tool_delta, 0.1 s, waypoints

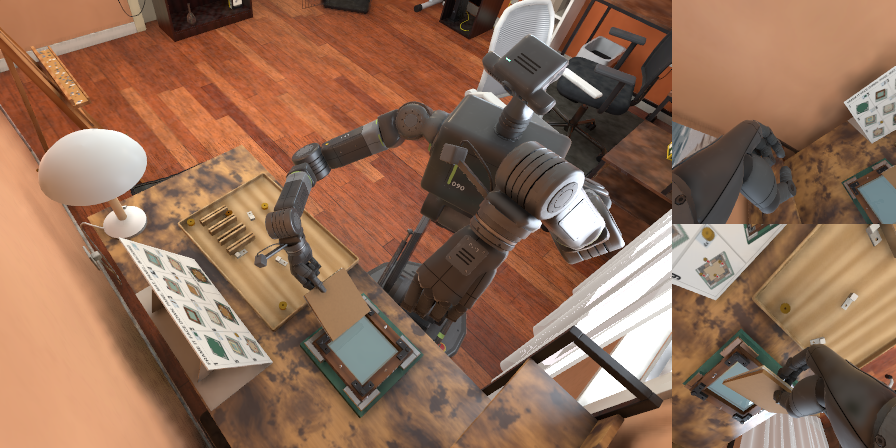R 42 989 503, 73 44 -53, -30 89 33, 5, tips 15 38 124, 24 57 126, 7 58 124, -10 43 56, -22 42 51. L 174 524 259, 0 100 0, 75 0 66, 6, tips 17 -32 106, 18 -62 108, 6 -43 74, -10 -41 66, -22 -39 59. Base. Camera 1145, 7 81 59, 100 -8 0

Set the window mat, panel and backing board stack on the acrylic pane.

R509474551496501500495t504531485i496483492m498487493r500500500l500500500 L500500500500500500501t500500501i500500500m500500500r500499500l500500500 B500500501
